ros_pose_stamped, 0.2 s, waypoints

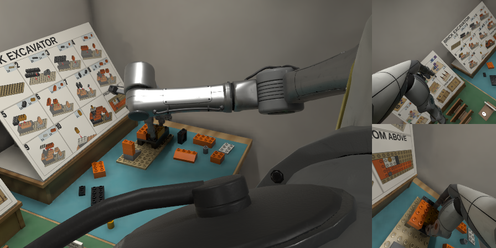R 724 -352 51, 0 0 -100, 29 -96 0, 30, tips 13 16 134, 15 77 135, 7 49 68, -11 46 60. L 608 185 369, 0 0 -100, -100 0 0, 104, tips 9 10 133, 25 -112 135, 6 -113 135, -11 -113 131. Base. Camera 87 282 581, 55 -67 -50, -77 -63 0
right_pose: {position: {x: 0.7242, y: -0.3518, z: 0.0513}, orientation: {x: -0.989, y: -0.148, z: 0.001, w: 0.002}}
right_gripper: {position: 0.0299}
right_thumb: {thumb_x: 0.0130, thumb_y: 0.0165, thumb_z: 0.1338}
right_index: {index_x: 0.0154, index_y: 0.0766, index_z: 0.1352}
right_middle: {middle_x: 0.0068, middle_y: 0.0485, middle_z: 0.0675}
right_ring: {ring_x: -0.0107, ring_y: 0.0460, ring_z: 0.0603}
left_pose: {position: {x: 0.6078, y: 0.1853, z: 0.3691}, orientation: {x: 0.707, y: -0.707, z: -0.001, w: 0.001}}
left_gripper: {position: 0.1037}
left_thumb: {thumb_x: 0.0088, thumb_y: 0.0099, thumb_z: 0.1331}
left_index: {index_x: 0.0249, index_y: -0.1125, index_z: 0.1348}
left_middle: {middle_x: 0.0065, middle_y: -0.1126, middle_z: 0.1353}
left_ring: {ring_x: -0.0114, ring_y: -0.1133, ring_z: 0.1313}
base: {forward: 0.0000, left: 0.0000, turn_left: 0.000}

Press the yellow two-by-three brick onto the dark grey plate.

right_pose: {position: {x: 0.7245, y: -0.3518, z: 0.0556}, orientation: {x: -0.989, y: -0.148, z: 0.001, w: 0.002}}
right_gripper: {position: 0.0298}
right_thumb: {thumb_x: 0.0133, thumb_y: 0.0173, thumb_z: 0.1337}
right_index: {index_x: 0.0154, index_y: 0.0776, index_z: 0.1352}
right_middle: {middle_x: 0.0068, middle_y: 0.0485, middle_z: 0.0674}
right_ring: {ring_x: -0.0107, ring_y: 0.0458, ring_z: 0.0601}
left_pose: {position: {x: 0.6083, y: 0.1850, z: 0.3694}, orientation: {x: 0.707, y: -0.707, z: -0.001, w: 0.001}}
base: {forward: 0.0001, left: 0.0000, turn_left: 0.000}
